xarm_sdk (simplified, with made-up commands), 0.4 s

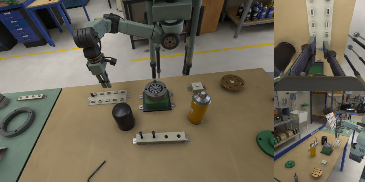R 604 -285 124, 0 1 -100, -98 -18 0, 17. Base. Camera 1030 45 600, -61 -26 -75, -22 96 -15
arm.set_servo_cartesian([604.4, -284.6, 124.0, 179.9, 0.4, -79.4])
arm.set_gripper_position(120)
base.move(0.0, 0.0, 0.0)

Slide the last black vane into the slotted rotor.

arm.set_servo_cartesian([609.5, -380.8, 85.6, 179.9, -0.3, -79.7])
base.move(0.0, -0.2, 0.0)
